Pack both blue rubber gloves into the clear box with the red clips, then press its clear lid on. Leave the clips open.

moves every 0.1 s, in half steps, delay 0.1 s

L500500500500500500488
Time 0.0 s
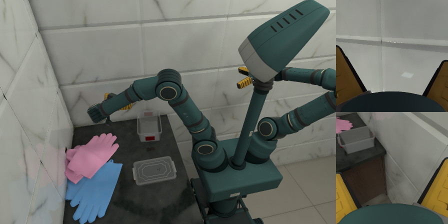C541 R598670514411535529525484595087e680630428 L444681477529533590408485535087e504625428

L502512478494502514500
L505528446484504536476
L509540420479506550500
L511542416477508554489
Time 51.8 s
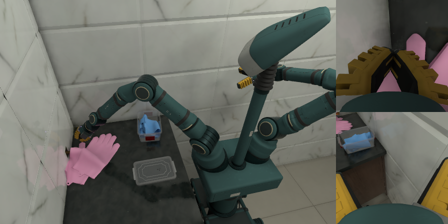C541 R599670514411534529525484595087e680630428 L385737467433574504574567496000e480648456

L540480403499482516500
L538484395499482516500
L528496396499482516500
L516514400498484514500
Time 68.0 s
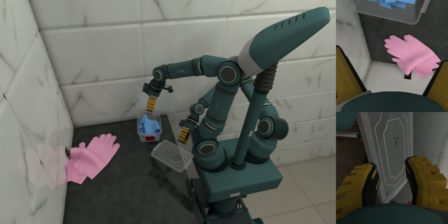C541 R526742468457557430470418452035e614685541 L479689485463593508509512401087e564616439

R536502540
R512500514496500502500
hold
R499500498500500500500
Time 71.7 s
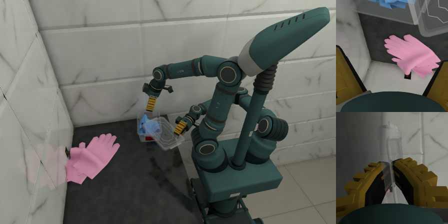C541 R515724463441506419505401489001e618720543 L479689485463593508509512401087e565616439

R449486558492538493500
R450488557492538493500
R450490557492538493500
R448494556493538490500
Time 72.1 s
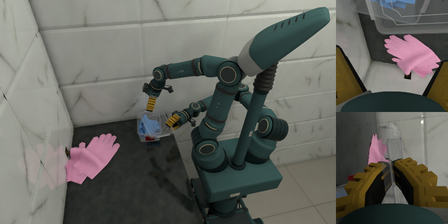C541 R505721474422505437498400494001e618714544 L479689485463593508509512401087e565616439

R450506552497534486500
R457516547502528481500
R475514531502516486500
R490506512
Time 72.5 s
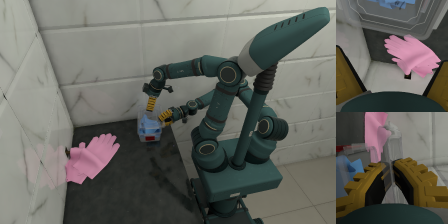C541 R494722486410514459486401499001e613701543 L479689485463593508509512401087e565616439

hold
hold
R494506501508498485500
R486510503512496471500
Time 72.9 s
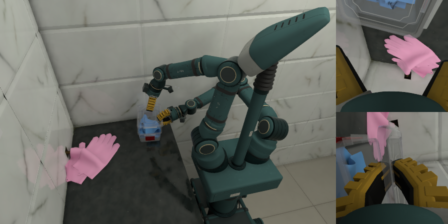C541 R493722487410515460484401499001e612700543 L479689485463593508509512401087e565616439

R484510504514496466500
R487512505511498469500
R491512505508500480500
R496514502503500492510
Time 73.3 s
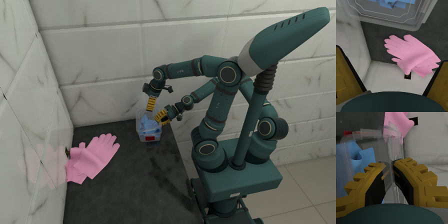C541 R490725488417538460463408490001e604675535 L479689485463593508509512401087e565616439

R498508501498500496504
R498496501495502498514
R496488497494502496500
R496490497495504494505
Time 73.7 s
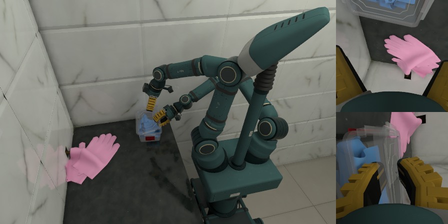C541 R490726488418540460460409491018e604675535 L479689485463593508509512401087e565616439

R502496499502514490500
R509504500512526485506
R513508500518530482500
R513508503518528477500
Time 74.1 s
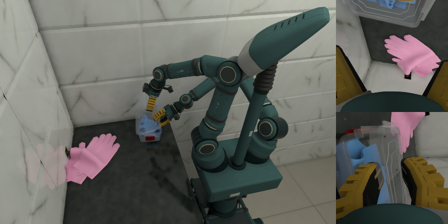C541 R491725487417548472452413494026e600659525 L479689485463593508509512401087e565616439

R513512503518524473500
R511512503518520469500
R512514501511512469500
R514510502507504474500
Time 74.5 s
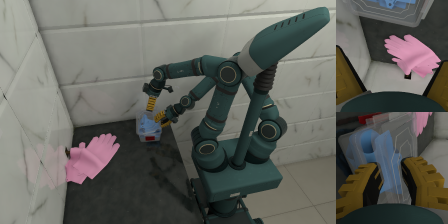C541 R493728488425565491435424493026e593640503 L479689485463593508509512401087e565616439

R522508504503500480500
R527496504503500485500
R519470502502500481500
R504442500502500479500
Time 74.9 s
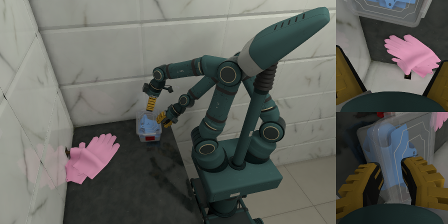C541 R497729489433574493426433492026e592636495 L479689485463593508509512401087e565616439

R496452497503500483500
R496478497
hold
hold
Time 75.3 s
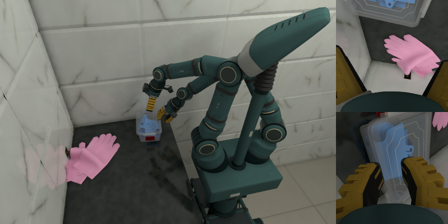C541 R497720488442581494420441491026e592629480 L479689485463593508509512401087e565616439

R500500500
hold
R522496507501504502513 L499518507501500497478
R557488518500512504500 L497548520499500494500
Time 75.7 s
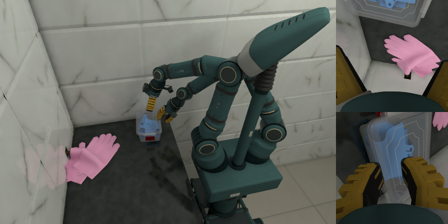C541 R497720489442581494420441491026e592629480 L479689485463593508509512401087e565616439

R584480529499518507529 L494572528497500490460
R593478533499518507500 L494580532497500490460
R592478531500518504540 L494580532499500489460
R590478530500518504524 L495578530500500491460
